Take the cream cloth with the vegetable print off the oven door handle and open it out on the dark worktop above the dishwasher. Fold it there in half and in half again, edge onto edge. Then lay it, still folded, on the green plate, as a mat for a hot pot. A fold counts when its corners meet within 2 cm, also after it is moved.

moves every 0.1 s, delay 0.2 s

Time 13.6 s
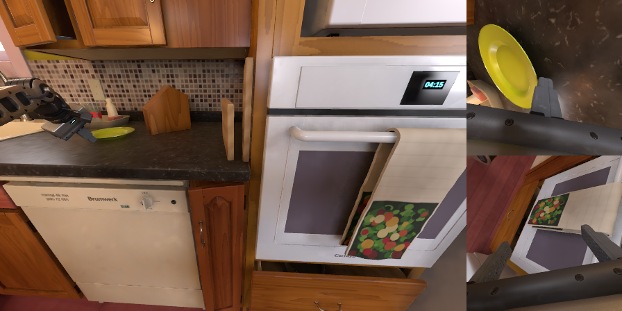C524 R637528280445571544450429551110e628531213 L366546390493579561466556424000e394519291 E510524

L501496496
L503490491
L507483485e486490480
L513480479500501500500
L523481474500504501500
L531485472499507502500
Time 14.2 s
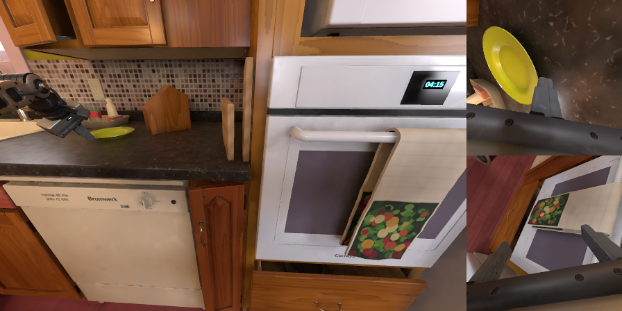C524 R637528280445571544450430551110e628531213 L369540385493579561465556424000e388516282 E510524

L539491472499509503500
L545497472499510503500
L547501472499511503500
L548502473499512503500
L549503473499512504500
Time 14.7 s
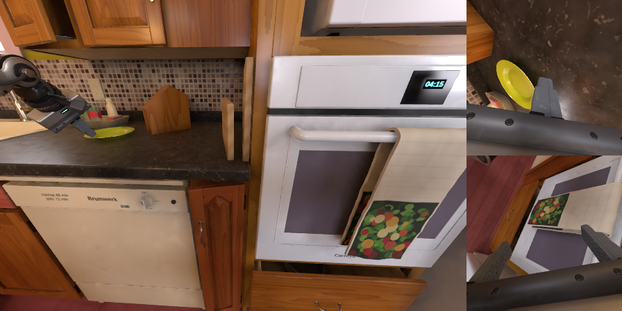C524 R637528280445571544450430551110e628531213 L388535370498579561452553430000e379519270 E510524

L549502473499512504500
L548503473499512503500
L549502473499512503500e500495497
L549502473498512504500
L549502473498512504500
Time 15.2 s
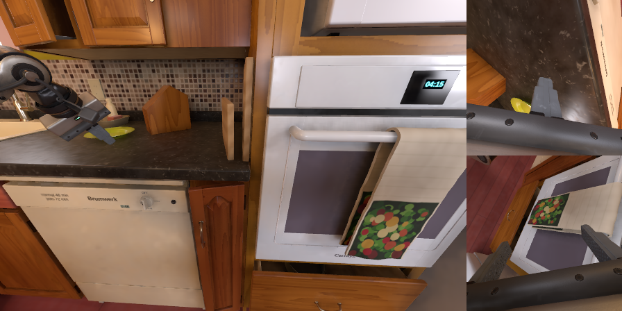C524 R637528280445571544450430551110e628531213 L414536356505580560435549442000e377521266 E510524

L548504473499512503500
L547505474499512503500
L546510477499512503500
L546516479499513502500
L545523483500514502500e508490510
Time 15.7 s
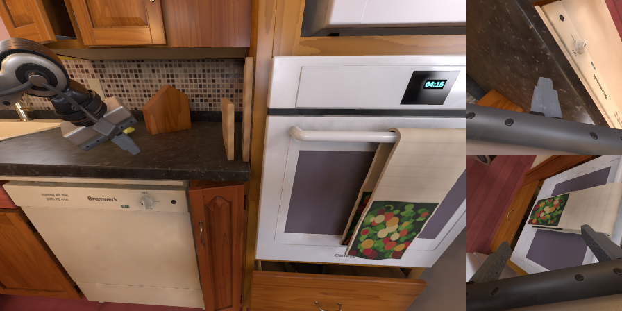C524 R637528280445571544450430551110e628531213 L440538341512581557420542457000e380517269 E510524

L544528485501515502500e509491512
L543531487501515501500e511493515
L542533488500515501500e514494519
L543533488500515501500e517494522
L540531488501515501500e518496522
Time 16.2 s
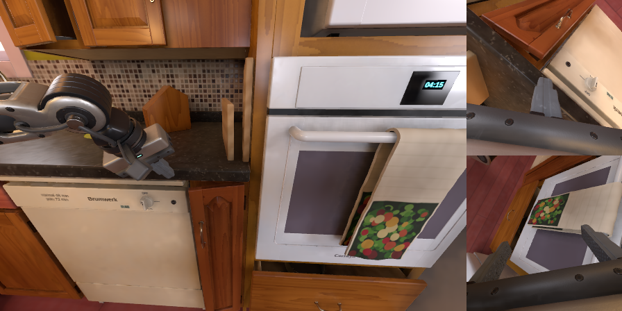C524 R637528280445571544450430551110e628531213 L464553333524582553410539480000e386512277 E510524

L524519492500509500500e512498514
L508506497
hold
L500500501
L503502500501501500510
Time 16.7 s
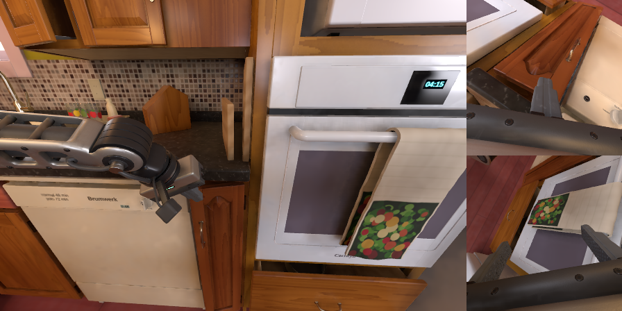C524 R637528280445571544450429551110e628531213 L478563329531582548408538495000e391511283 E510524

L518513496502507500507
L533525492503513500500
L541530491505515500507
L542529491507515499518e530505528
L542527491508516497500e530510526
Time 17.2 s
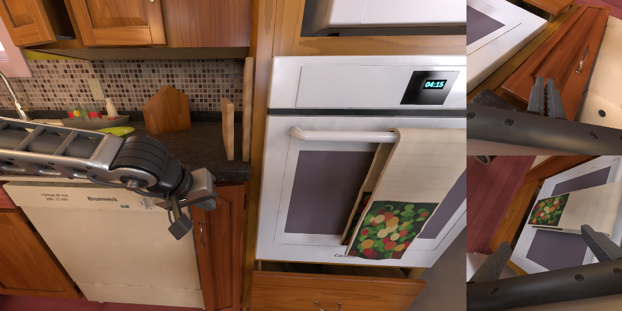C524 R637528280445571544450430551110e628531213 L490572326538580547408538511004e399512291 E510524

L542526492509516497511
L542526492510516497500
L542525492510516496510
L541524493510515496500
L540524493511515496506
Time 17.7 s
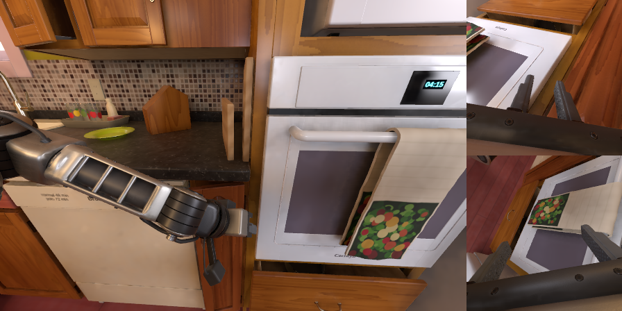C524 R637528280445571544450430551110e628531213 L512586322556570545418537543043e415521305 E510524

L538521493511514495500
Re500499500 L535517493511513493500e512553505
L528511494509510493500e496575494
L519506497507507494500e488584482
L513504499506505495500e490582471
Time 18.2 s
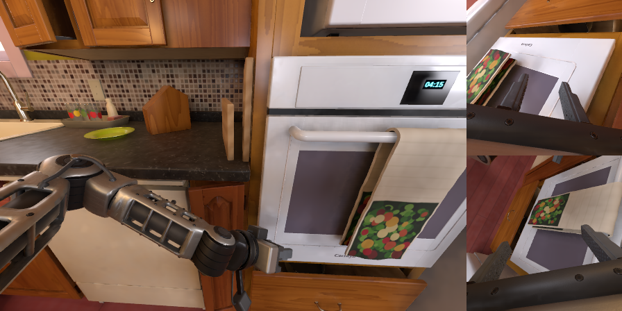C524 R637528280445571544450429551110e628531212 L532597317573555541436534568049e424548310 E510524

L511505500506504495500e496577464
L514506498507505494500e504574456
L516506497507506493500e511564453
L518506496508507493500e513547459
L521507495510508491500e514533468
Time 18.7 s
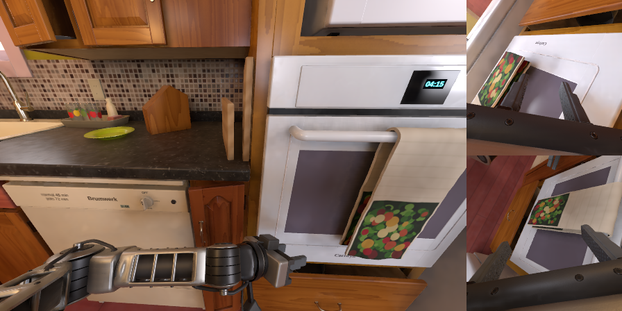C524 R637528280445571544450429551110e628531213 L540599316582542538447532578049e424587290 E510524

L525507494511509489500e514522478
L527506495511509489500e515512490
L528505498510509489500e517506497
L528505503509508490500e520502502
L527504507508506490500e522497509
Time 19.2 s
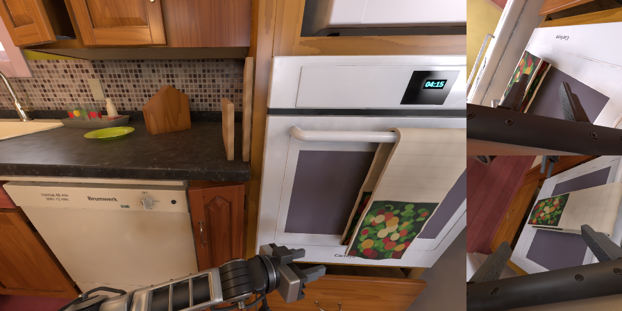C524 R637528280445571544450430551110e628531213 L554602314593519530466524591049e432598281 E510524

L525502510507505491500
L522501510505504492500
L516500508503503494500
L510500505502502496500
L505500503
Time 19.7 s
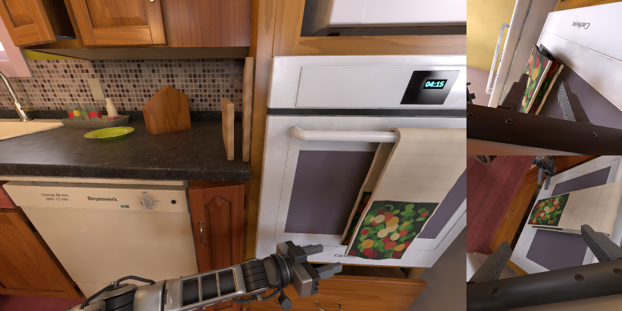C524 R637528280445571544450430551110e628531213 L566604319597501523477518596049e444595286 E510524

hold
hold
L505500500
L511500501
L518500501
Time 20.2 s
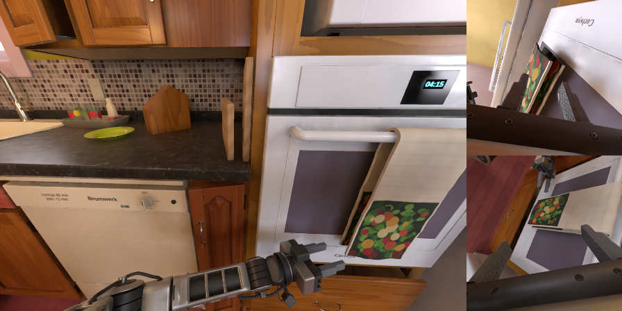C524 R637528280445571544450429551110e628531213 L568604320597500522478518596049e446595286 E510524

L522501501
L525501501
L525500501
L525500499
L525500498
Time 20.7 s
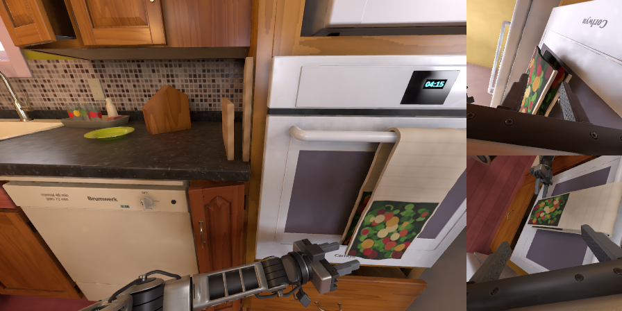C524 R637528280445571544450430551110e628531213 L580604320598500522478517596049e458593287 E510524

L524500497
L524500497e526490498
L525500497e527488499
L524500498500500500496e527487498
L520500499
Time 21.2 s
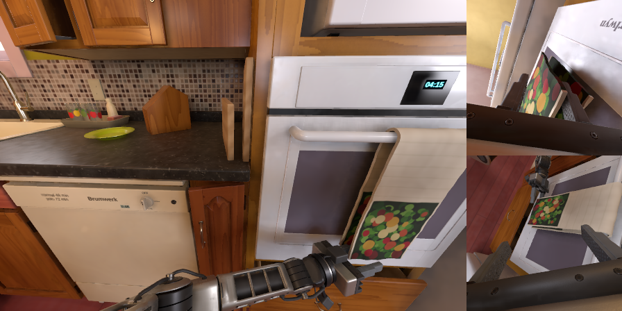C524 R637528280445571544450430551110e628531212 L594604319598500522478517596049e473589285 E510524

L516500499500500500487
L509500500
L503500502500500500487
L501500503
L501500503500500500489
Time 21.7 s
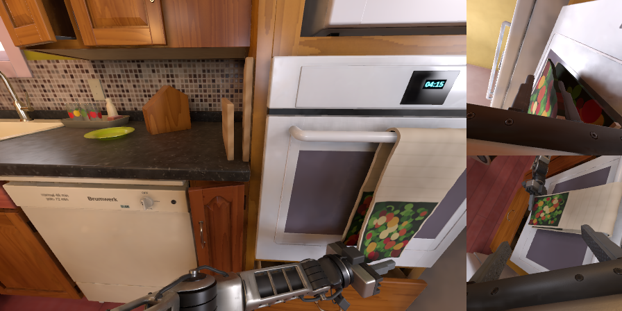C524 R637528280445571544450430551110e628531213 L601604319598499522478518596019e482584284 E510524

hold
L499500502500500500495
L500500502
hold
hold
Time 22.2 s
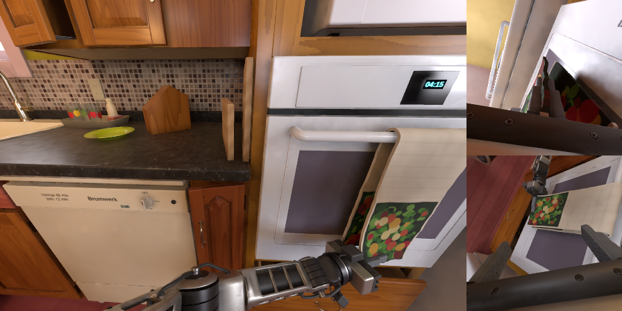C524 R637528280445571544450429551110e628531213 L601604320598499522478518596003e482583284 E510524

hold
hold
hold
hold
hold
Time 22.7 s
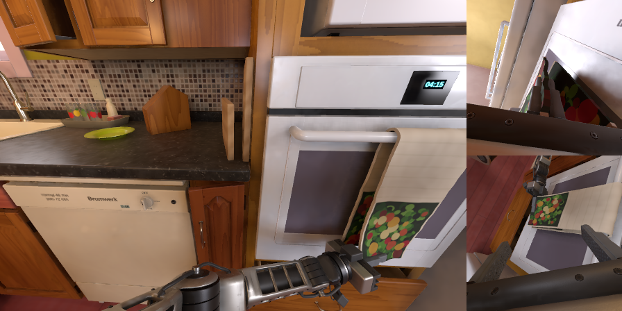C524 R637528280445571544450429551110e628531213 L601604320598499522479517596003e482583284 E510524

hold
hold
hold
hold
hold
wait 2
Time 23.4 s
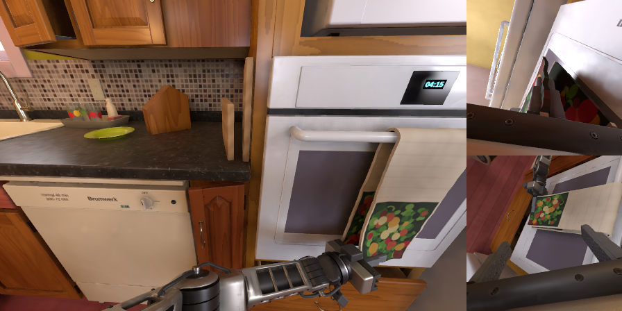C524 R637528280445571544450429551110e628531213 L601604320598499522479517596003e482583284 E510524

hold
L498498498498500499500
L497495496495500496500
L494492493491501493500
L492489489488501490500
L490487488484502487500
L490487488481503485500
